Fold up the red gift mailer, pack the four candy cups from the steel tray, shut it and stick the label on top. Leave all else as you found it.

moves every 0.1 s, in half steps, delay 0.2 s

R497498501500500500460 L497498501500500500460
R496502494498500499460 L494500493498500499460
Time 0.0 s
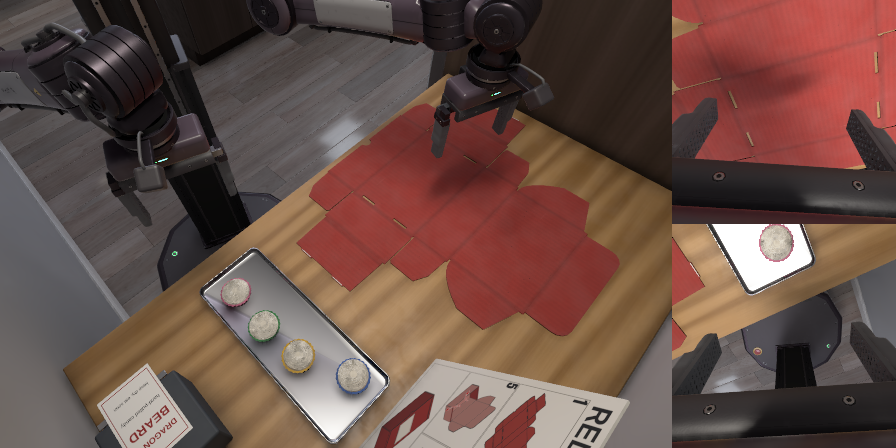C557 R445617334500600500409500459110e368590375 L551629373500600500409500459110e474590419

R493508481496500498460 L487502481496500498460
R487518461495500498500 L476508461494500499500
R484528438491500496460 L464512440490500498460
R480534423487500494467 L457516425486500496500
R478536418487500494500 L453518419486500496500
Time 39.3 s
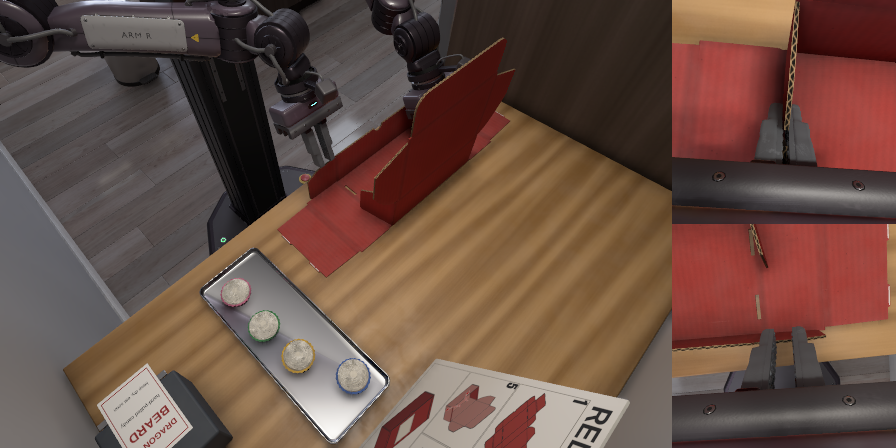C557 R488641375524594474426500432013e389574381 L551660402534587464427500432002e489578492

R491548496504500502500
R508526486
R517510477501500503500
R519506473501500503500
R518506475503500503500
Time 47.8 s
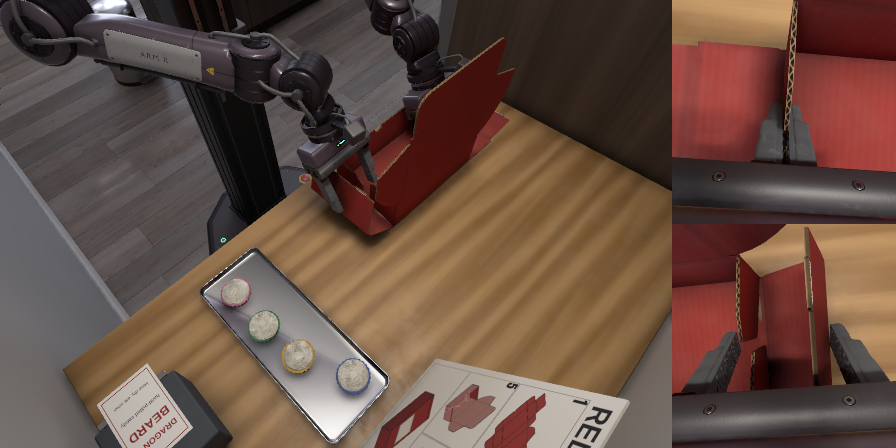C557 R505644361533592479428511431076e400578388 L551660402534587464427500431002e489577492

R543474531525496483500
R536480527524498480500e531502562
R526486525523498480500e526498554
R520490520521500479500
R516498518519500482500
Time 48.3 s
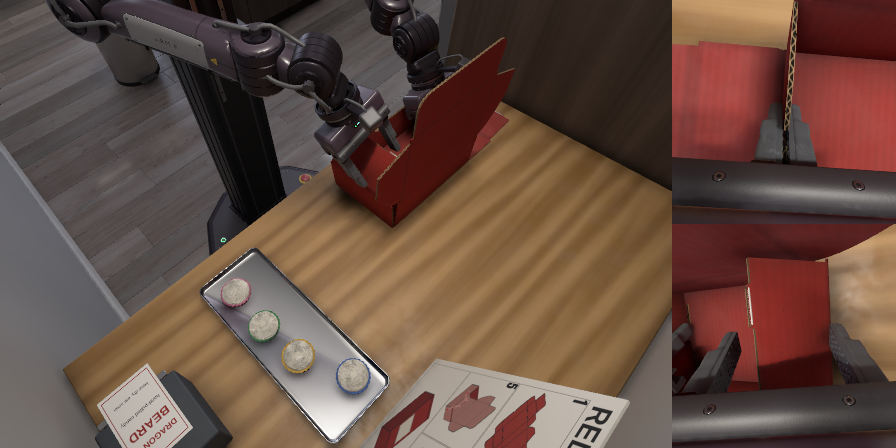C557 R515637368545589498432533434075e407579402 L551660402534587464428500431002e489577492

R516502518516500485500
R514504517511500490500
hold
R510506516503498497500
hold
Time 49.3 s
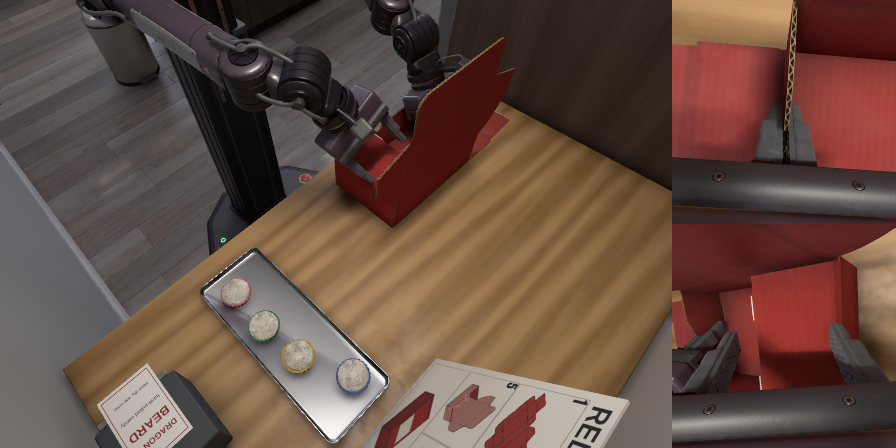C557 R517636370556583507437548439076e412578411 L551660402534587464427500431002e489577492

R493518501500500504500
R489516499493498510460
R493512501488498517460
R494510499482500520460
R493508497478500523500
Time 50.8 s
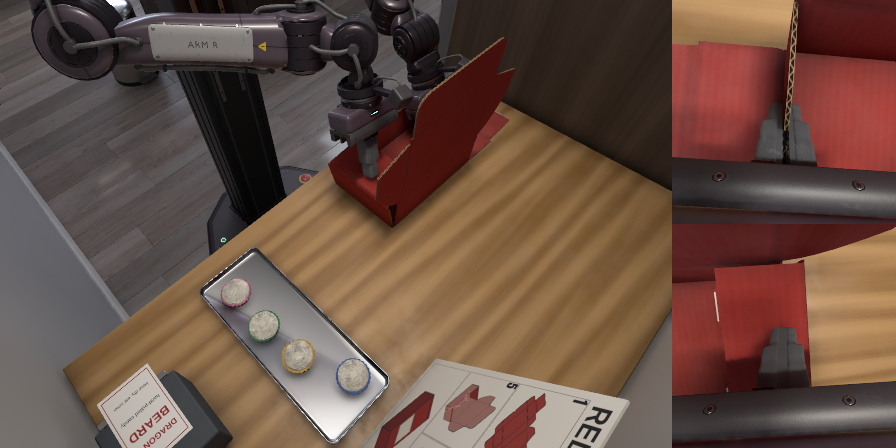C557 R510640365512594467429484431000e416576373 L551660402534587464428500431002e489577492

R499500502497500503540
R499498502496500505540
R499498502496500505540
R499498502497500503540
R501498503497500501540
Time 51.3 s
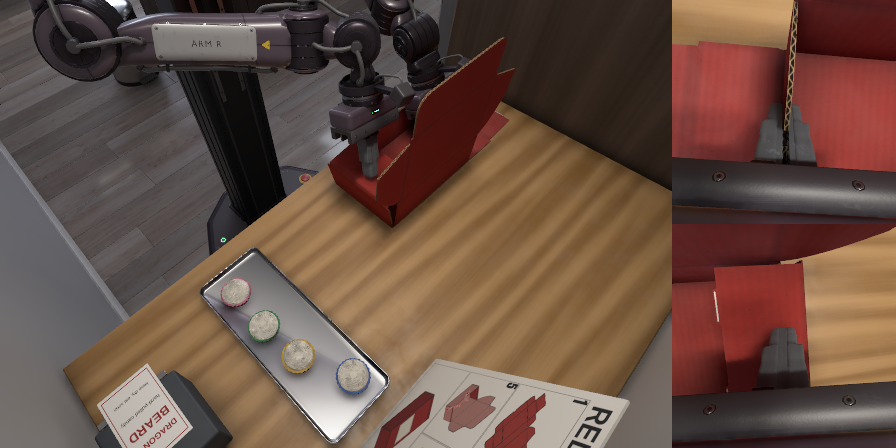C557 R510639365510593464429481432000e417575372 L551660402534587464427500431002e489577492

R501502503498500499538
R501508503499498497500
R501514503501498494500
R503520503502500490500
R504522506506500487500
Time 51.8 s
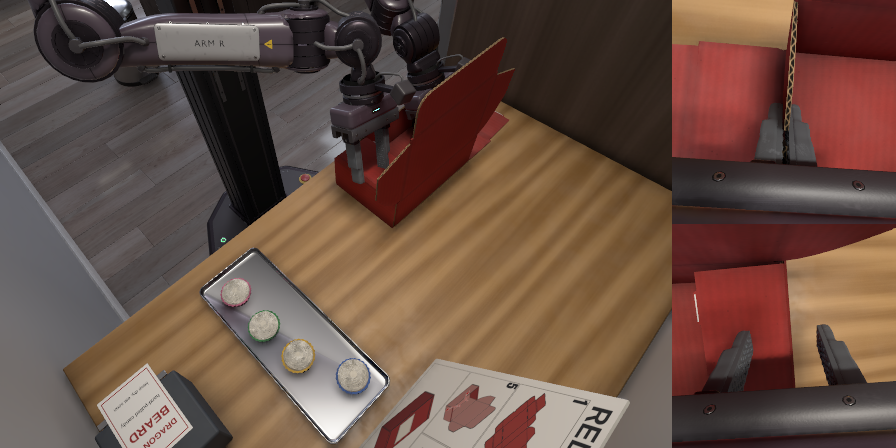C557 R511640365511592462429480432054e418575370 L551660402534587464427500431002e489577492

R507524508507498485500
R507524508507498484500
R506526507507500484500
R503528503505500485500
R497530497501500489500
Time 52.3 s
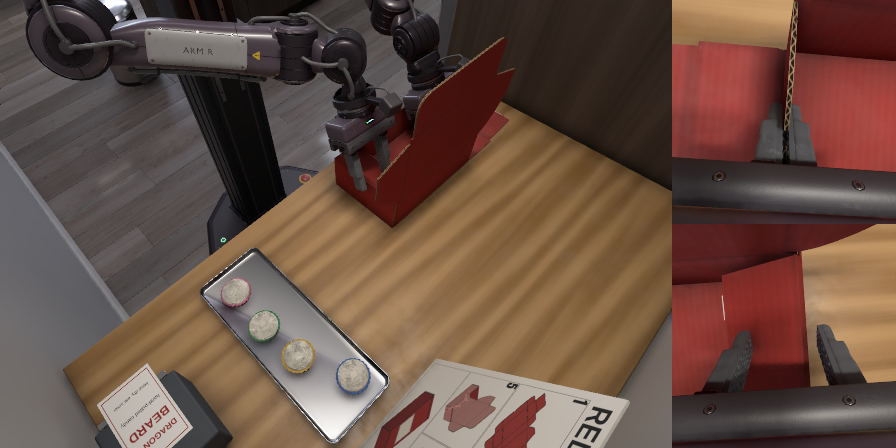C557 R512646367523592467428494431054e413576374 L551660402534587464427500431002e489577492

R491528491499500493500
R487528490498500495500
R484526486
R488524488498500499500
R493520492
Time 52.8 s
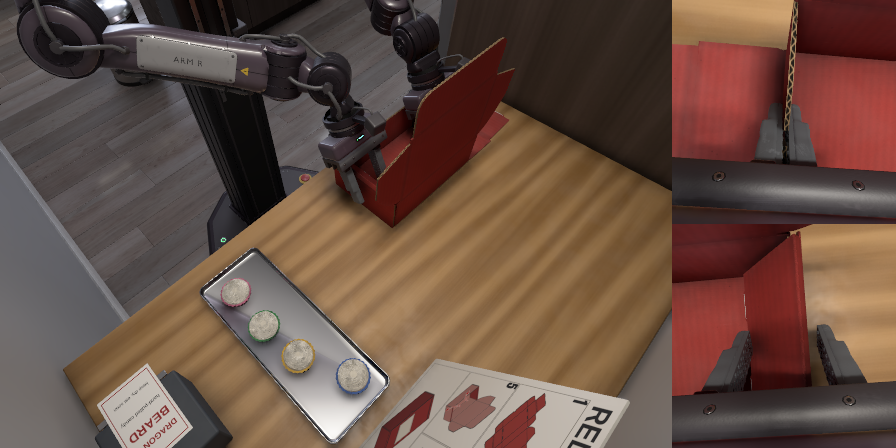C557 R510654365531589468428500431054e409577376 L551660402534587464427500431002e489577492

R495518496
R498516499
R500514500
R500516500
R498518499
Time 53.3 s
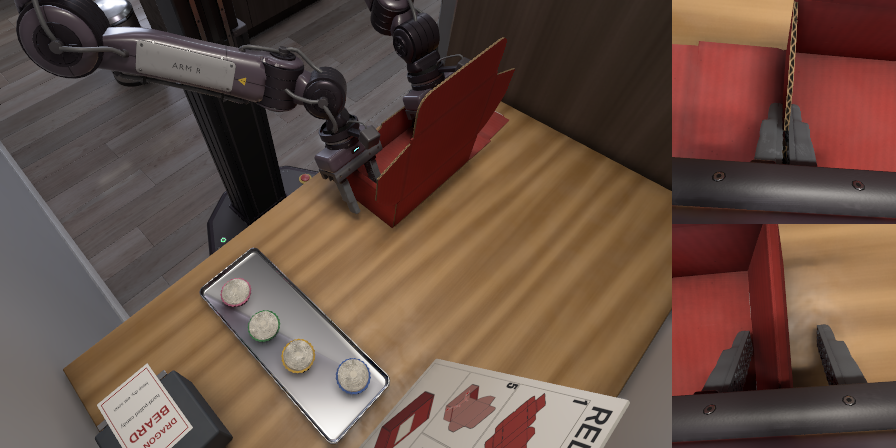C557 R509658364531589467428500431054e409577376 L551660402534587464427500431002e489577492

R498520499
hold
R497518497
hold
hold
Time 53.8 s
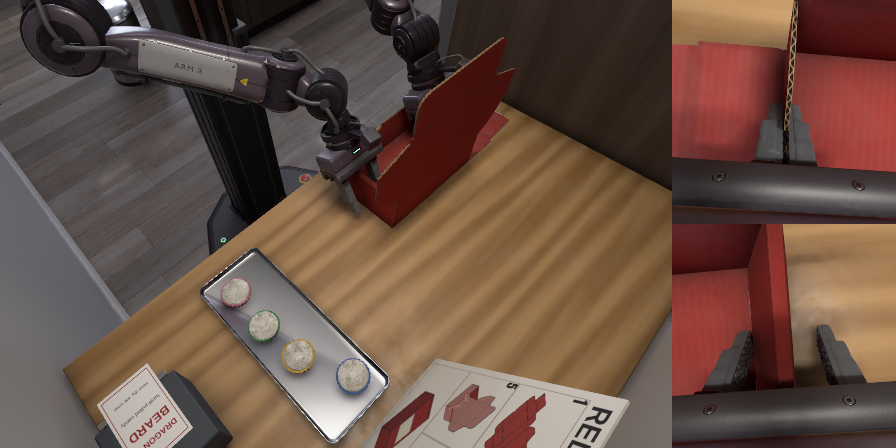C557 R510659365531590468428501431054e410577377 L551660402534587464427500431002e489577492

hold
R497510497496500498460 L494514504500500500514
R497508497496500498460 L494510504500500500512
R497506497496500498460 L494508504
R497504497496500498460
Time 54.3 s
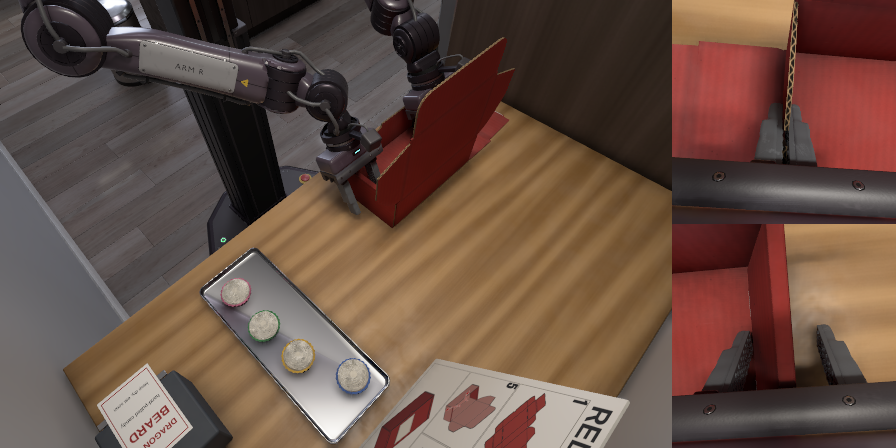C557 R510660365531590468428500431054e410577377 L551660402534587464427500431002e489577492

R497504497498500499471
hold
R495506496496500498500
hold
hold
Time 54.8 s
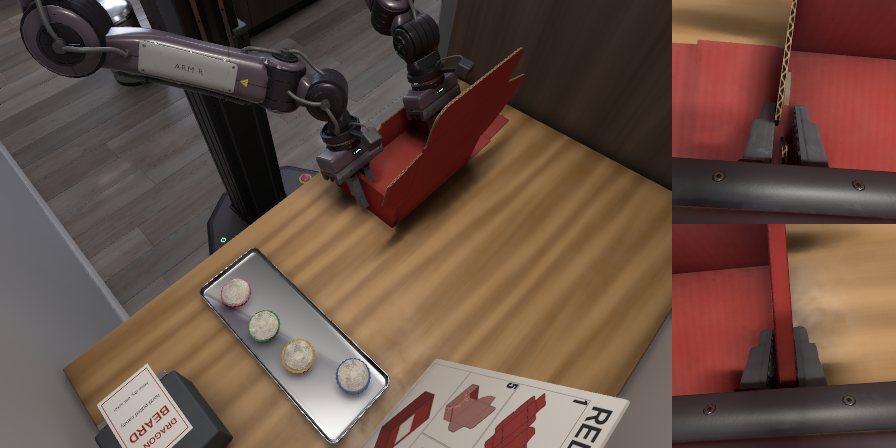C557 R510659365531590469428501431009e409577377 L551660402534587464427500431014e489577492

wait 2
R496510498
R496514498
R496518498
R496522498
R496526498 L497506503
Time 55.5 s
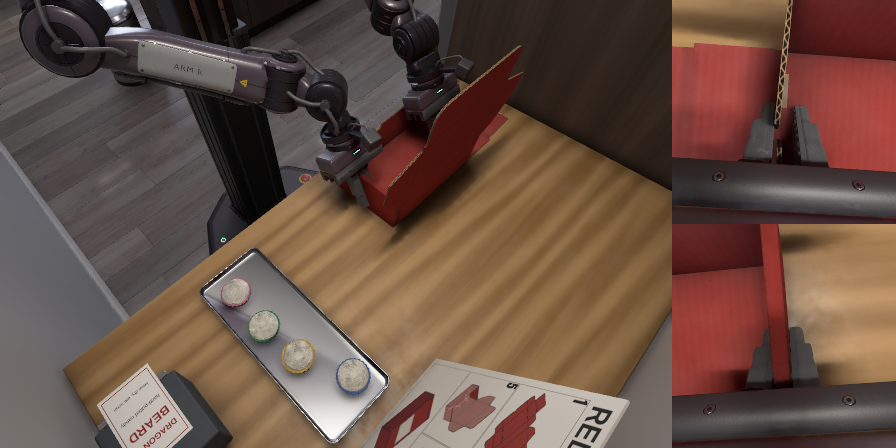C557 R510659365531590469428501430009e409577377 L551660402534587464427500431014e489577492

R496530498
R496534498
R496536498
R496536498
R496536498
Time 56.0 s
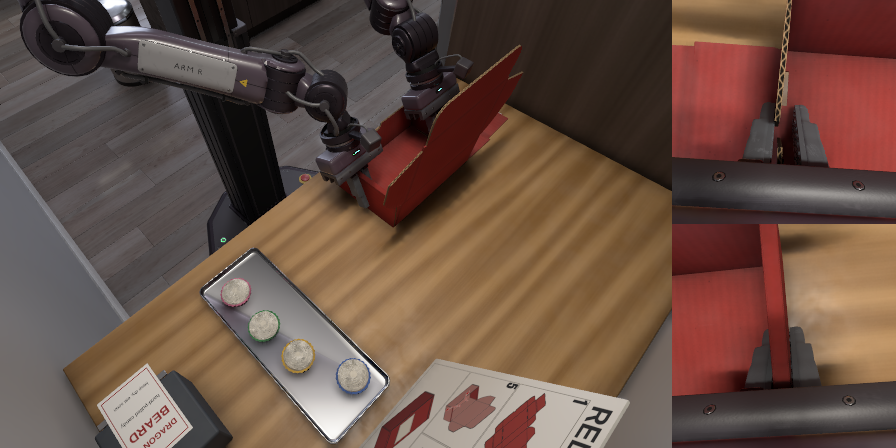C557 R510660365531590468428501431010e410577377 L551660402534587464427500431014e489577492

hold
hold
R496526498495500502500 L499506502498500499486
R496516498494498504500 L499502502
R496510498 L499500502
R496504498
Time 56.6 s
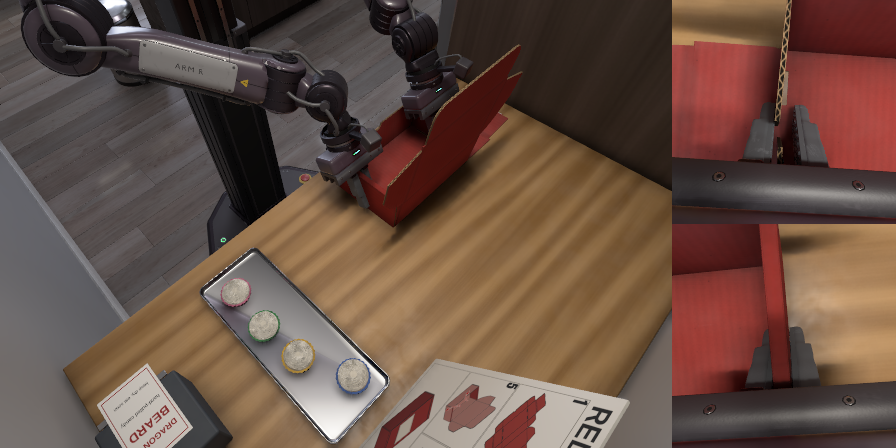C557 R510660365530590468428499431009e410577377 L551660402534587464427500431014e489577492

L499500502
hold
hold
hold
hold
B500496500
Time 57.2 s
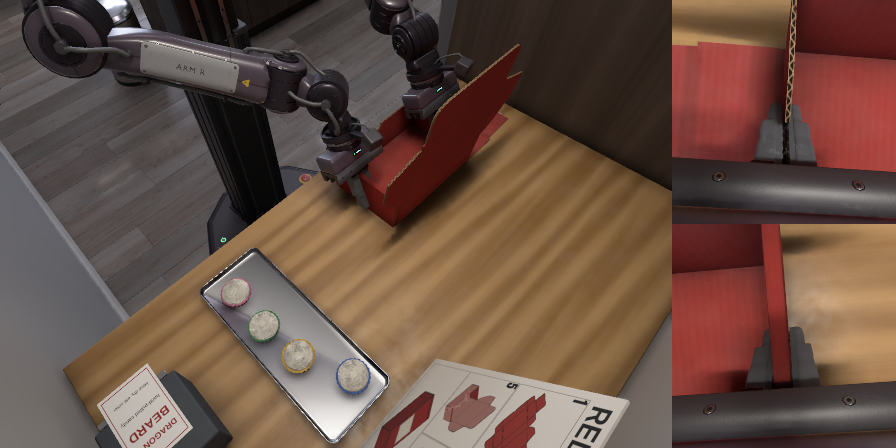C557 R510660365530590468429499430009e410577377 L551660402534587464428500431002e489577493

B500484500
B500469500
B500458500
B500454500
B500458500
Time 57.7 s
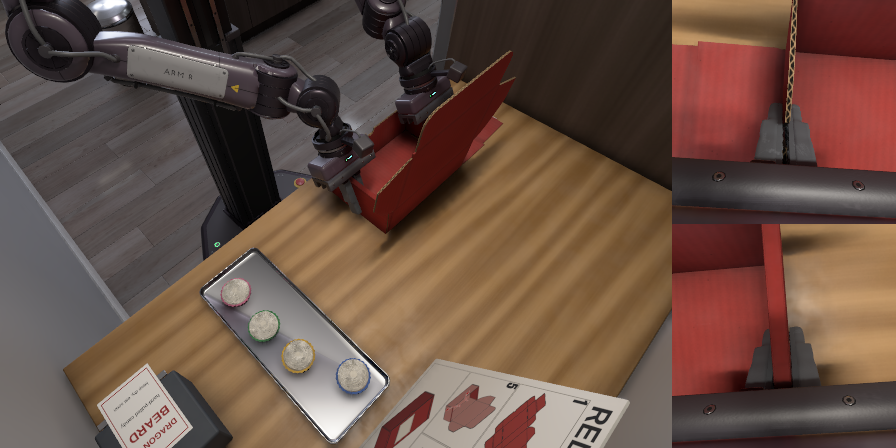C557 R502660357530590468429499430009e401577369 L543660395534587464428500431002e480577485

B500469500
B500485500
hold
hold
hold
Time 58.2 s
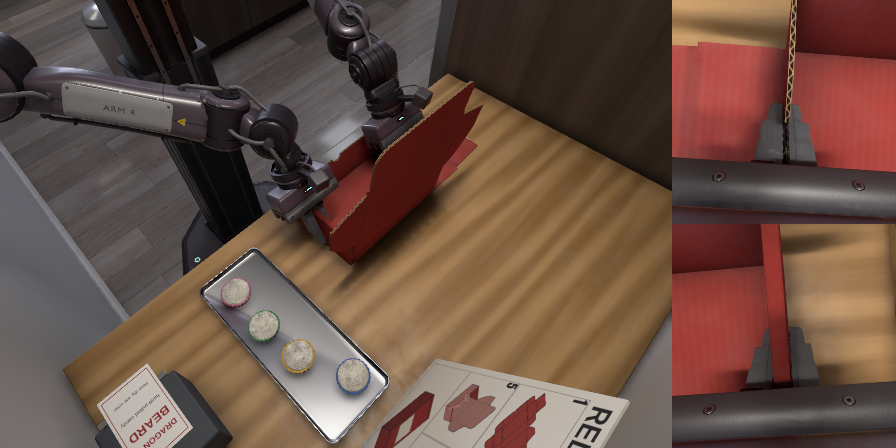C557 R490660346530590468429499430009e391577359 L532660384534587464428500431002e470577475

hold
hold
R496500498500500500500 L496498498500500500500
hold
hold
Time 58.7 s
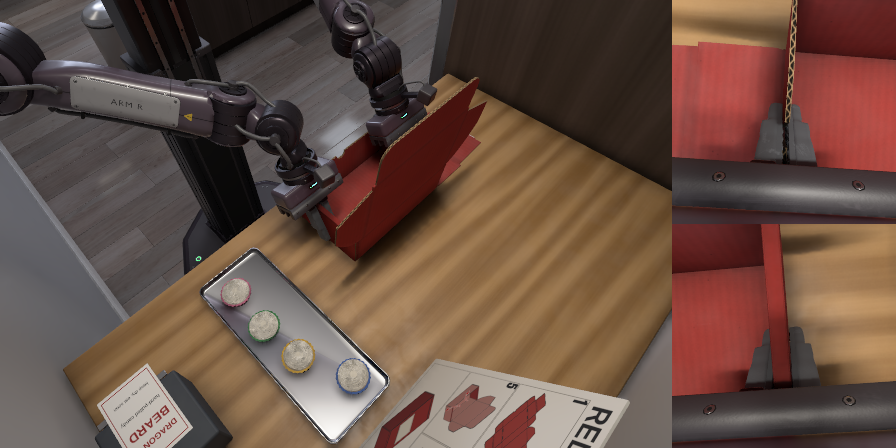C557 R491660347530590468429499430009e391577360 L533660385534587465428500431002e470577476

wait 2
L498498499500500500540
L498498499500500500540
L498498499500500500540
L497498501500500500540
L497498501500500500540
L499500502500500500540
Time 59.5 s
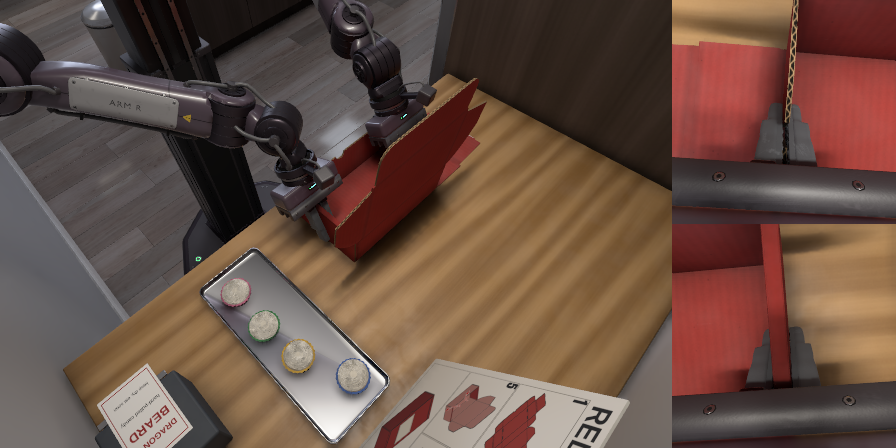C557 R491660347530590468429499430009e391577360 L533660385535587465428500430008e470577476

L499500502500500500538
hold
hold
hold
hold
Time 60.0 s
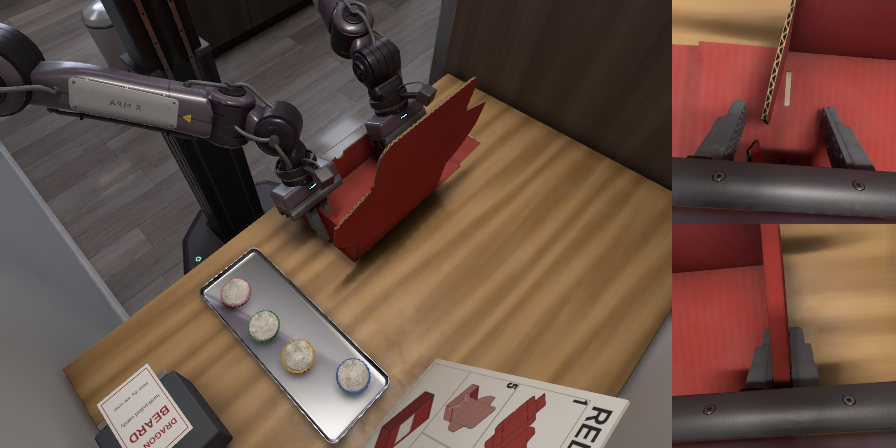C557 R491660347530590468429499430009e391577360 L533660385534587465428500431069e470577476

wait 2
R498504499496500500500
R498504499494500499500 L497492503
R498506499 L492482507
L484464515
L476444524
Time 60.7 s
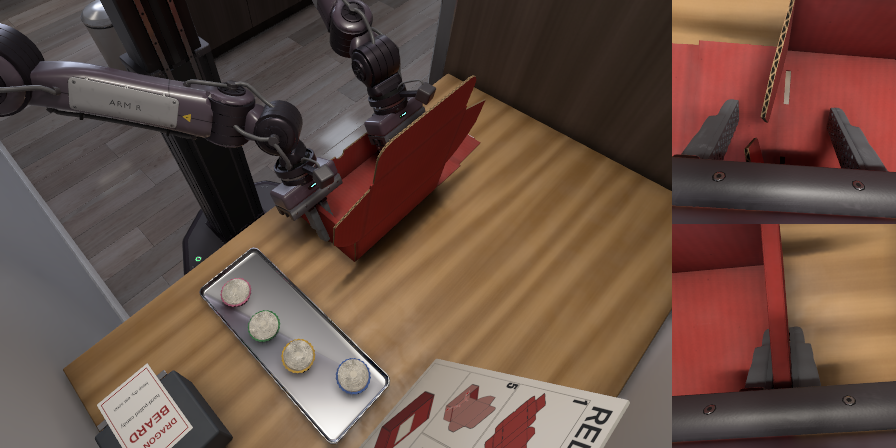C557 R491660347530590468429499430009e391577359 L532659385534587465428500430075e470577476

L471432529
L473432530
R501506494 L490448522505500504500
R506506487 L519474511511500509500
R515506472 L553494500517500516500
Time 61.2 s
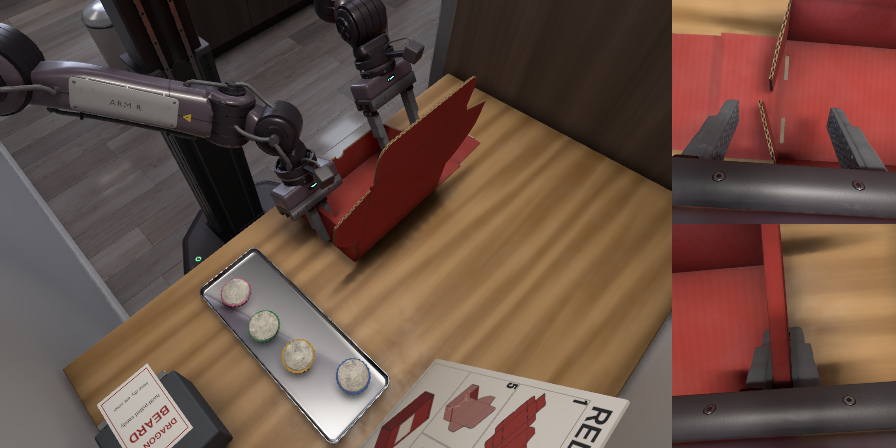C557 R491660347530590468429499430009e391577360 L526643392534587465428500431075e465573487

R525506454 L579504496519498522500
R524506452 L579508494513498519500
R517506462 L566510495504500511500
R511506470 L555512499498500505500
R511506472 L553512500495500502500
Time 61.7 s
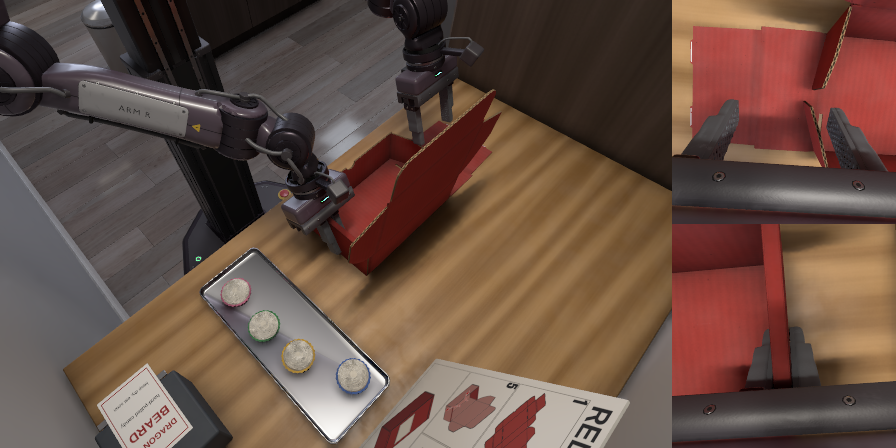C557 R497660339530590468429499430009e396577359 L543642392520595476429498430075e468578470

R509508471 L563520502493500501500
R511516472 L577532509490500502500
R509518476 L568542511490500502500
L540546509
L515536507
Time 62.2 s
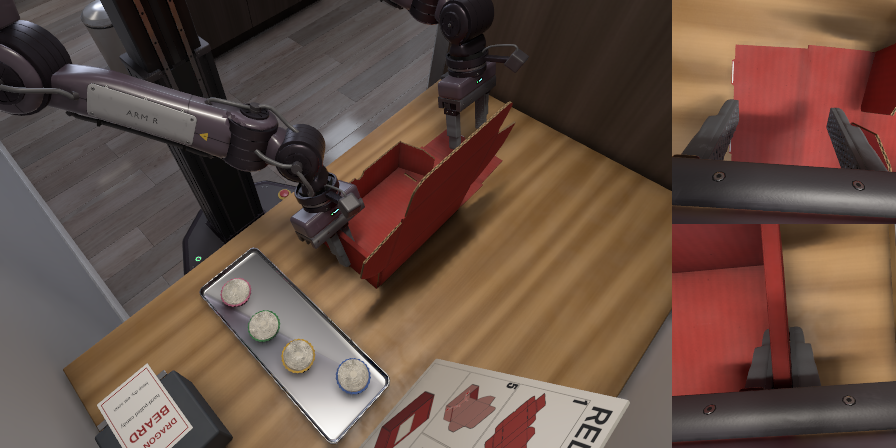C557 R501660333530590468429499430009e401576358 L562650394517594469429490431075e479579455

L503514503
hold
L498498499
hold
Le506500507
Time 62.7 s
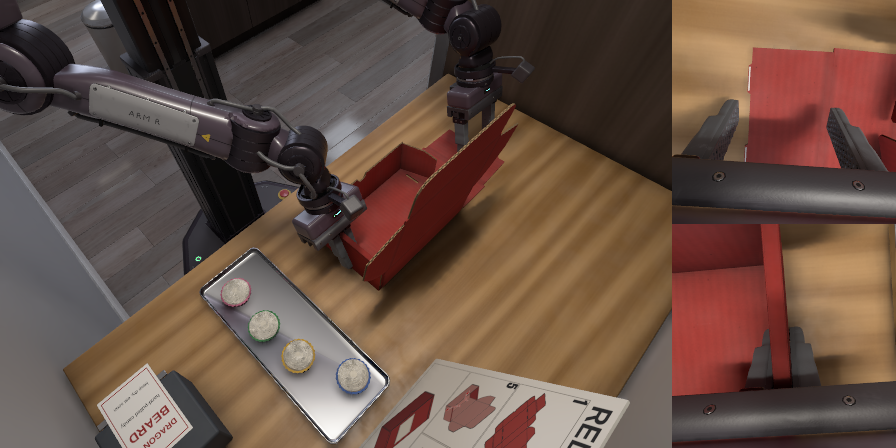C557 R501660333530590468429499430009e401576358 L564655395517593469429490431075e481579455

Le521498525
Le536494541
L500500500e544490544
Le545488540
Le548486539
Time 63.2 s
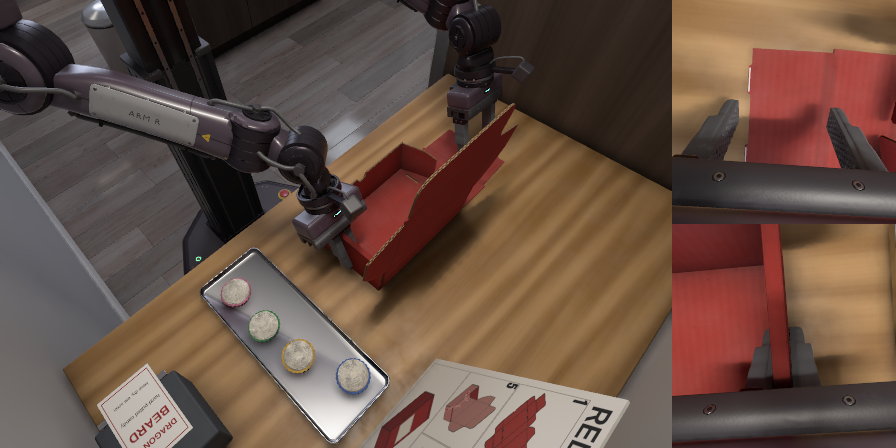C557 R501660333530590468429499430009e401576358 L564655395518594469429490430075e486579461

Le549482538
L498502499e543480531
L497512501503500499500e525488518
L497520503504500495500e508496506
L496520500
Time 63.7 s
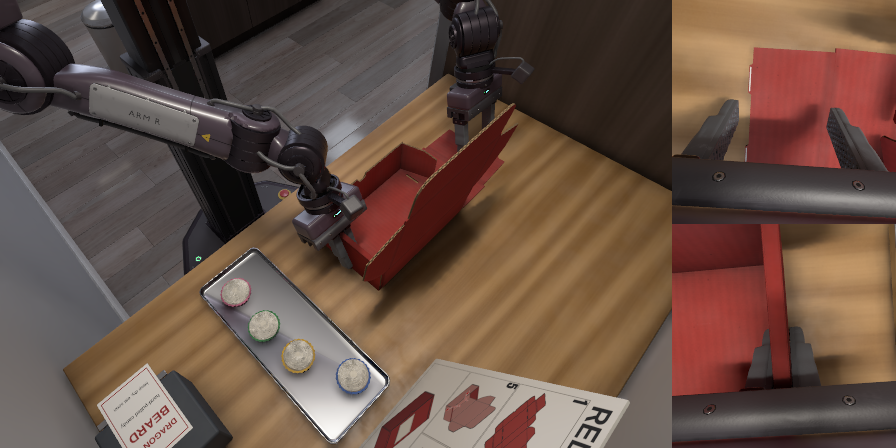C557 R501660333530590468429499430009e401576358 L565656395518594470429491430075e499574471

L496518498
L497514497
L495510496
L493504492
L488502488500500500500
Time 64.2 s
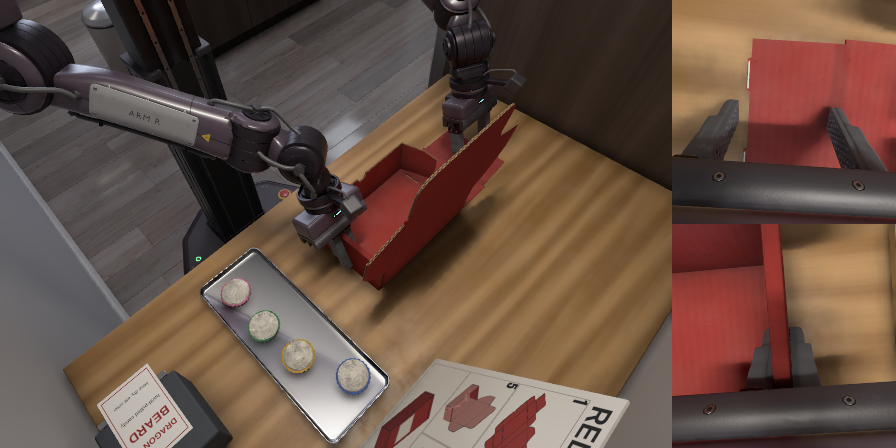C557 R501660333530590468429499430009e401576358 L564661395520594471429493430075e500574471

L485502484
L486500487
L489494491
L489486491497500503500
L489476491495500506500
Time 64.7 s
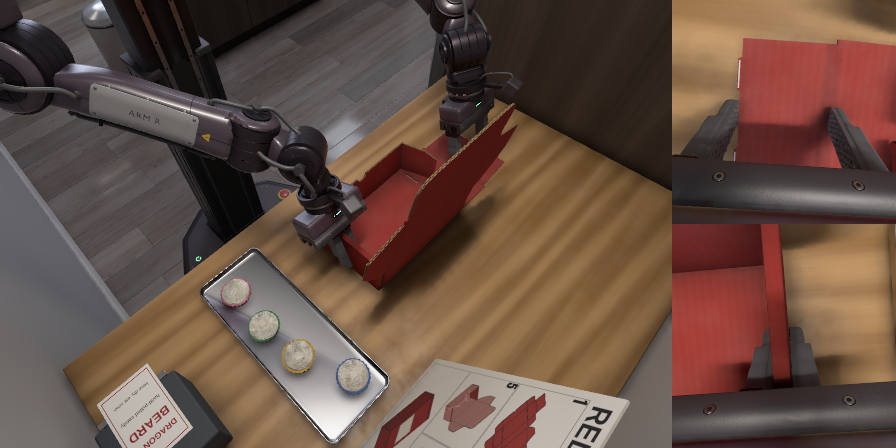C557 R501660333530590468429499430009e401576358 L563661394521594472429494430076e499574471

L486466487494502508500
L480460482492502507500
L475458478492502507500
L469458472491502509500
L462464467491502509500
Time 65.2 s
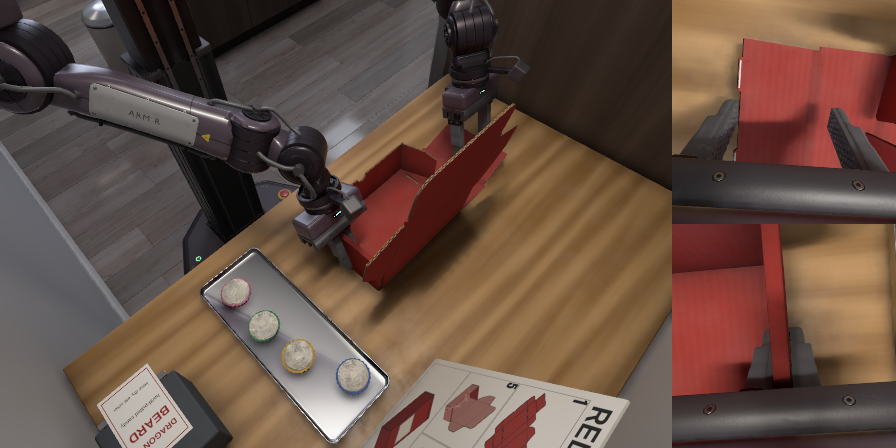C557 R501660333530590468429499430009e401576358 L561652392517593468430489430076e497575472

L459474464494502508500
L464490468495502506500
L481516485496500500500
L495538498496500494500
L494556499494500495500
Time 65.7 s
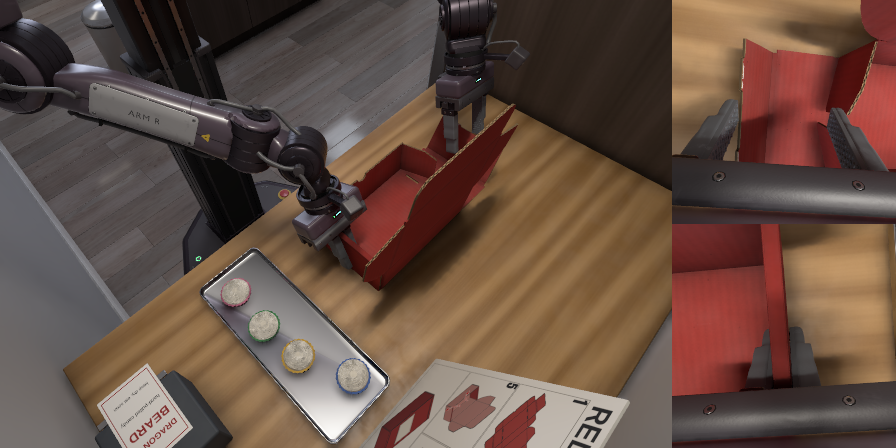C557 R501660333530590468429499430009e401576358 L555644386515592465430485430075e494576470

L484566493492502499500
L468566483492504503500
L457556474492504507507
L450542466
L452528465492504512500
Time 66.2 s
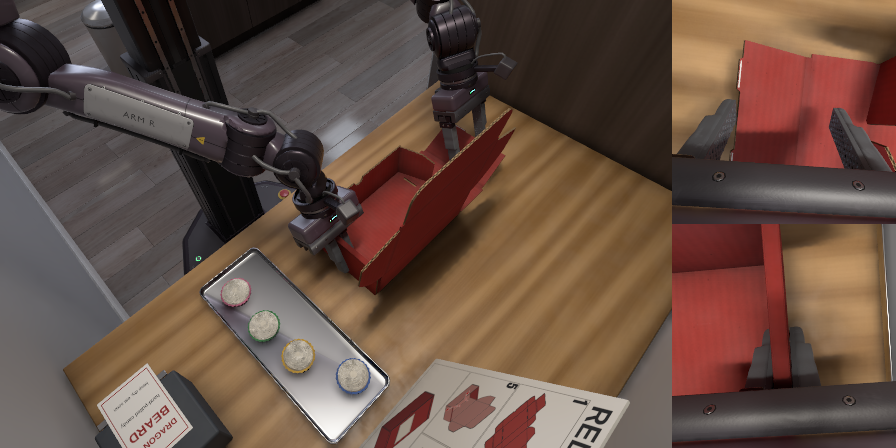C557 R499660331530590468429499430009e400576358 L559652389527590465431493428079e494575475

L470516475
L479506484
L483504490
L485502493
L491492491502500496500
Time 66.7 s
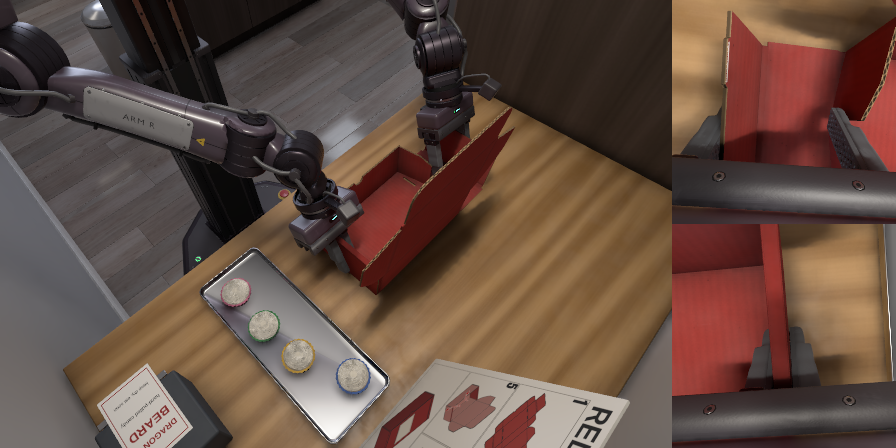C557 R500660331530590468429499429009e400576358 L550656382521590462429487430075e492576472

L489484491505500494500
L488480492508500493500
L486476492508500493500
L483470490505500498497
L480466486502500505509
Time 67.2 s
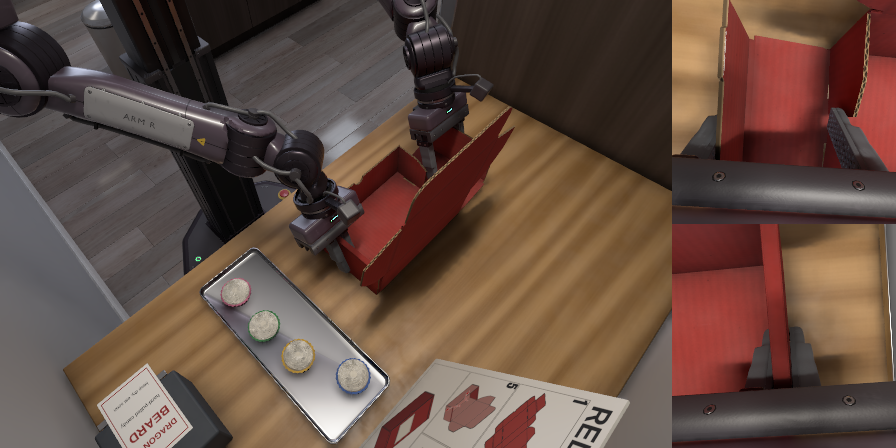C557 R500660331530590468429499429009e400576358 L548653380526590466429494430075e491576472

L475460478496502514500
L473458468493502521500
L472462461489502524500
L471468458487502525500
L471476463484502526500
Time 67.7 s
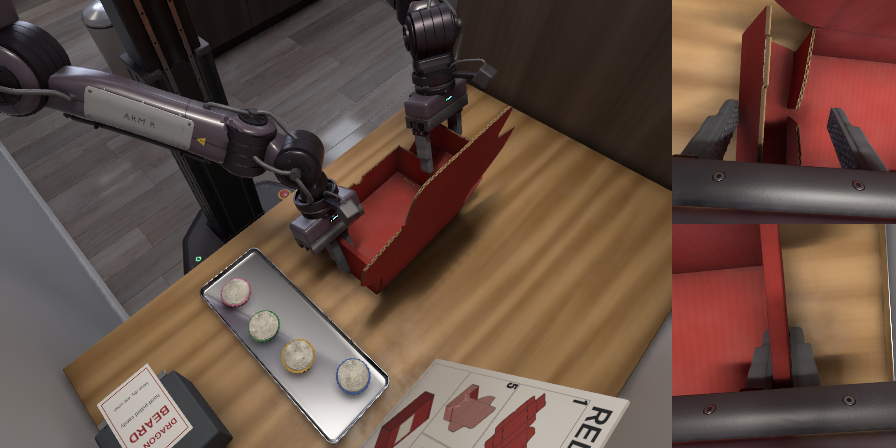C557 R500660331530590468429499430009e401576358 L542642374517592465430486430075e487578469

L475482469482502525500
L478488477480502524500
L481492483479502521500
L484500486483500519500
L486504487487500514500
